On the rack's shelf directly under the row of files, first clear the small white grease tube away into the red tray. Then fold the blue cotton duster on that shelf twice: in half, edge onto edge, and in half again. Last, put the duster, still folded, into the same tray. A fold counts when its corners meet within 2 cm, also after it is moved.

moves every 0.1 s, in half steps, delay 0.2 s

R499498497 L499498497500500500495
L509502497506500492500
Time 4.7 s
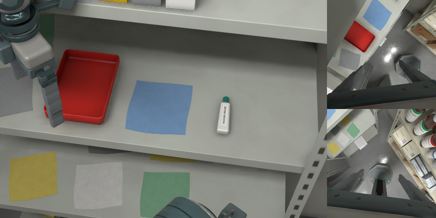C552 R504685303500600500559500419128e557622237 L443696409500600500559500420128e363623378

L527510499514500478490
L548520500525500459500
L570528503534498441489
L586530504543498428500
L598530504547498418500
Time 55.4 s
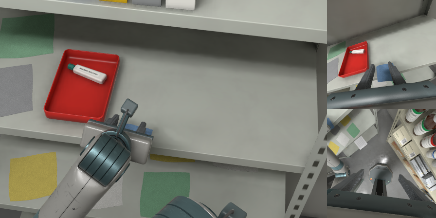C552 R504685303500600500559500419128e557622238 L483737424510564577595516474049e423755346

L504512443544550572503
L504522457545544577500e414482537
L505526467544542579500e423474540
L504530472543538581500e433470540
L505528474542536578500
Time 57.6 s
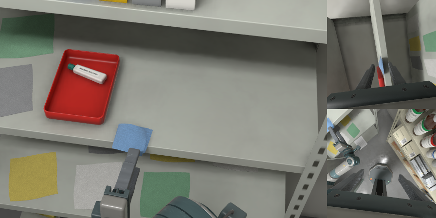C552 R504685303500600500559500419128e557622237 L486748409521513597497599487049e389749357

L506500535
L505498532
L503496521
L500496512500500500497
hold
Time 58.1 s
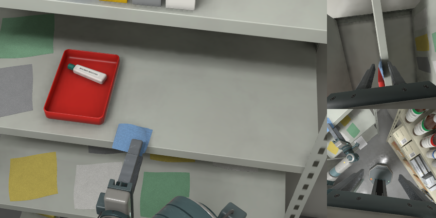C552 R504685303500600500559500419128e557622237 L487749417521507598499600494047e388748358

L498496499500500500460
L499498497500500500460
L501498496500500500485
hold
hold
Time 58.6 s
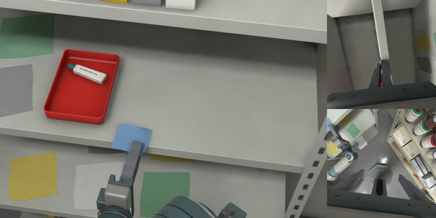C552 R504685303500600500559500419128e557622237 L487749419521507598499600493005e388747359

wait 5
L501476498494498494500e508494510
L501454498489498488500e515490514
L500428500486496481500e520486518
L494416501481494478500e524484518
L478412515479490474500e515480522
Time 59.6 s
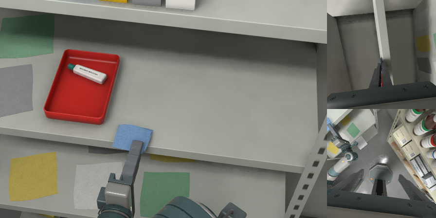C552 R504685303500600500559500419128e557622237 L487747419520508598501600491004e389747360

L457414529475488472500
L440418544474486471500
L430422552472484470500
L422434556473484472500
L417448560474486474500
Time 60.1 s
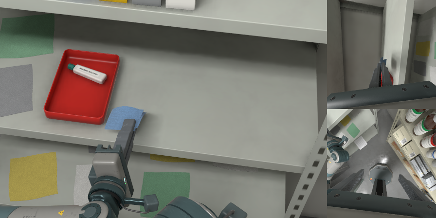C552 R504685303500600500559500419128e557622237 L482731423517520597519596477004e390743364

L411466566481490478500
L406484570484492480500
L406494570489492483500
L408498567490492486500e416464504
L423500555491494489500
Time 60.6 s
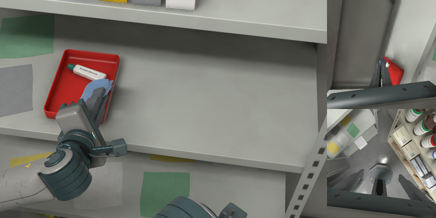C552 R504685303500600500559500419128e557622237 L466722436514533593537586464004e380736368

L442498541494496491500
L465498525
hold
hold
hold
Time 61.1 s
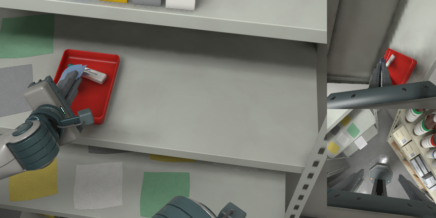C552 R503685303500600500559500419128e557622237 L452722447513537592545581461004e367730368

hold
L499496497498500499500
hold
L501506498501498496500
L504524498503496488500
L507544500507494478500
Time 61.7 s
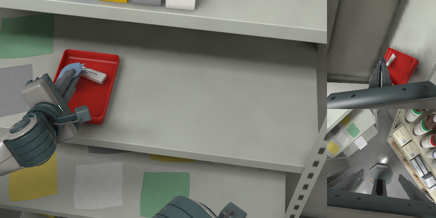C552 R504685303500600500559500419128e557622237 L451722448513538592545580461004e366730368

L509556501510492473500
L508556503511490469500
L507552500510490471500
L506542499508490467500
L502534497505490463500
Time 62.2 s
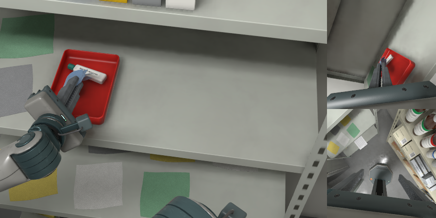C552 R504685303500600500559500419128e557622237 L453730448514532594557575466004e367738362

L499528497502488453500
L495522497500484442500
L494516498495482432500
L489512498490480424500e546558437
L489510498491482434500e541546448
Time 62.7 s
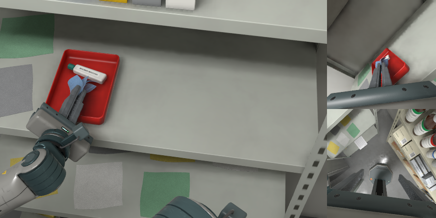C552 R504685303500600500559500419128e557622237 L453738449514525596578557473004e371750351

L492508497494488455500e529530467
Le518516483
L497504498497498491500
hold
hold
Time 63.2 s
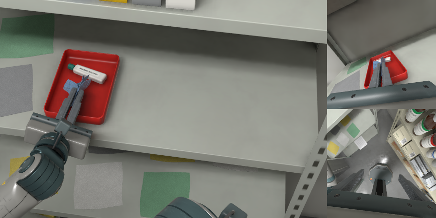C552 R504685303500600500559500419128e557622238 L452739449514523596595523480005e377758341

hold
hold
L507496497494498501513
L515490495492498502533
L523482494492498497500
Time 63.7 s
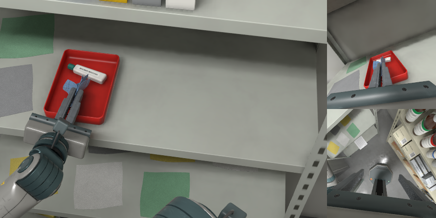C552 R504685303500600500559500419128e557622238 L452739449514523596596521480005e377758341

L527482489494496491515
L529482485497496483500
L524486485498494482500
L518488488498496484500
hold
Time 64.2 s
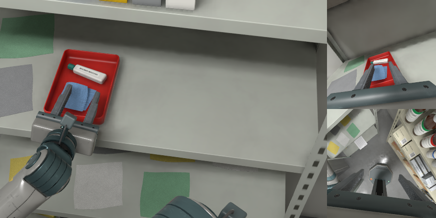C552 R504685303500600500559500419128e557622237 L456737448513527595597516482053e383759343

hold
hold
L499496497
hold
hold
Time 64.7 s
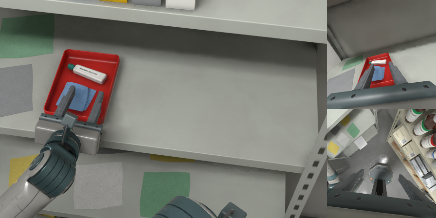C552 R504685303500600500559500419128e557622237 L458737447513527595598510483053e387760341

hold
L502480494492498497507
L506464487482496495519
L517450475468496494500
L527446463460496495512
L539448449456496497500
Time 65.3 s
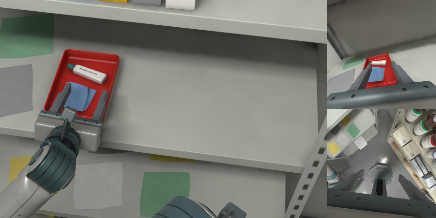C552 R503685303500600500559500419128e557622237 L458734446513532594598508484072e389759343

L543452442456496497505
L539462444462496499500
L532470454469496499500
L520480470481498500500e551472524
hold
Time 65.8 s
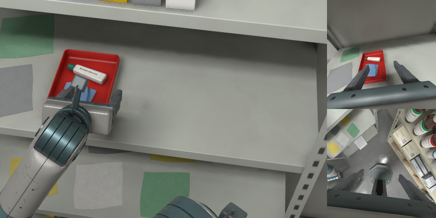C552 R504685303500600500559500419128e557622237 L466725437511556582599501486089e409752353

L501494491496500499500
hold
hold
hold
L486502515500504500487
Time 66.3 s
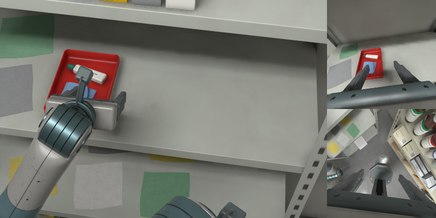C552 R503685303500600500559500419128e557622238 L467723435511561578599500486089e415749356

L470510535499508502462
L446518560497512501500
L429524578497516501472
L419528590496518499500
L418530592494518501489
L430532581497516501500
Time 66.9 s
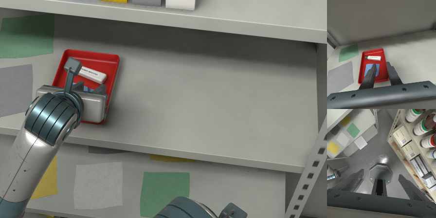C552 R504685303500600500559500419128e557622237 L461726442515562577598500481026e407749358

L447536563499512502497
L466540545
L480544530
L491542518
L497536508
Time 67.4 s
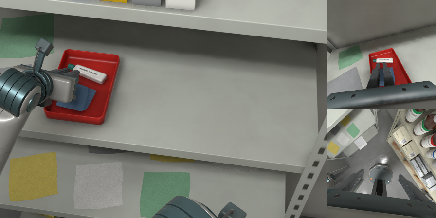C552 R503685303500600500559500419128e557622237 L448734458522564573596500471012e394747360

L501530503
L501528498
L502528497
L503528495
hold
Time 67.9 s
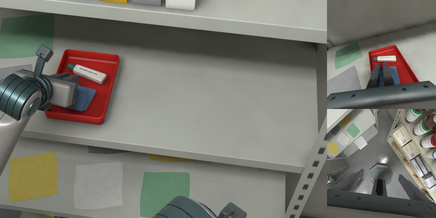C552 R504685303500600500559500419128e557622237 L447741461522564573596501471012e392750357

L502508497
hold
hold
L499500497
L499498497
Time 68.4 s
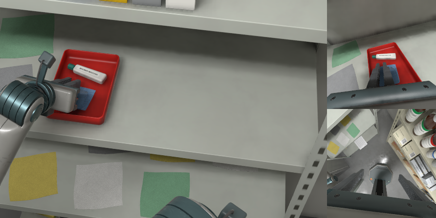C552 R504685303500600500559500419128e557622237 L448745460522564573596501471012e392751355

L499484497498500499500
L499468497
L499456497
L502448497498498499520
L506446492493496500500
L512444489489494502539
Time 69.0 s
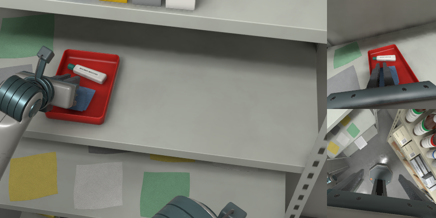C552 R504685304500600500559500419128e557622237 L448741461522565573596500471012e393750357

L518442488485492505500
L519442486482492505509
L516450487483492503500
L512458486486494503500
L507474490
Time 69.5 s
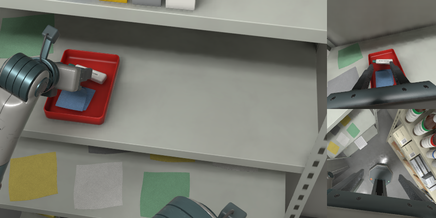C552 R504685303500600500559500419128e557622237 L451731459518571568597499475060e399743364

L504484493496498502500
hold
hold
L499496497
hold
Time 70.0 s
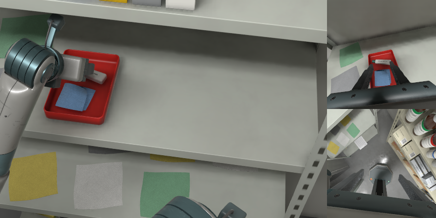C552 R503685303500600500559500419128e557622237 L452727458515574565597500477060e404738369

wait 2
L498516496507506497480
L495534497512510496460
L493550496518516495500
L492552494520518494493
L492548494518514495500
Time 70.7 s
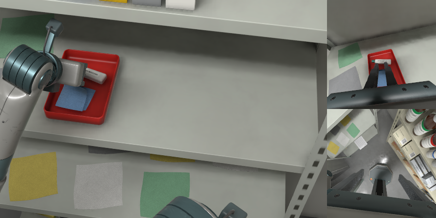C552 R504685303500600500559500419128e557622237 L452730458518572567597500474020e402740367

L494540494512510496500
L498532496508506498500
L501528498
L501528498503502499500
L501526498
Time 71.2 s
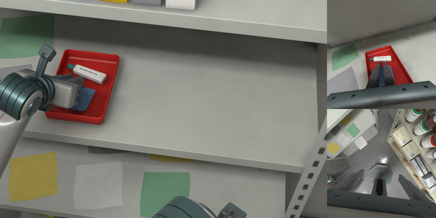C552 R504685303500600500559500419128e557622237 L451739458526565572594500466013e393749358

L501526498
L501522498
L501516498
hold
hold
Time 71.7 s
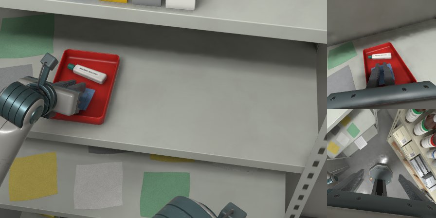C552 R504685303500600500559500419128e557622237 L451745458526564572594500466013e392751355

hold
hold
L499496497
L499488497
L499480497
L499476497
